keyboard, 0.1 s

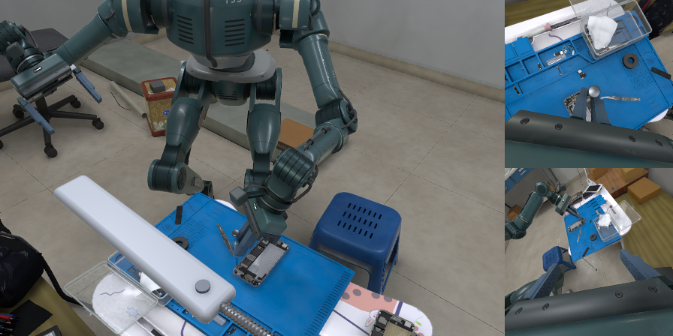R -378 440 753, 67 60 -43, -67 24 -70, 110. L -15 625 540, -47 87 -14, -27 1 96, 9. Camera 1196, 1 61 79, 100 -2 0

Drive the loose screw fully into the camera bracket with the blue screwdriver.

L> w2 q11 x9
